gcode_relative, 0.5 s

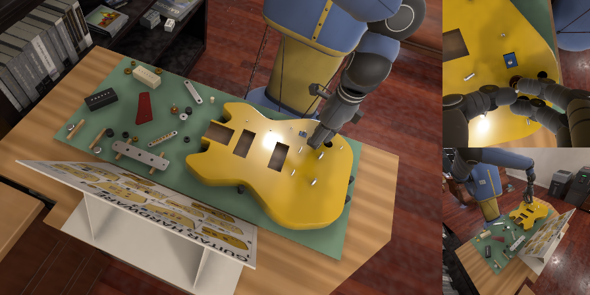R 611 255 69, -3 -1 -100, -99 12 3, 0, tips 0 -10 159, 15 10 161, -15 2 157. Base. Camera 1154 244 716, -47 -24 -85, -56 82 8

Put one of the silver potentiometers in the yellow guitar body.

G91 G1 X-0.6 Y-0.4 Z-11.5
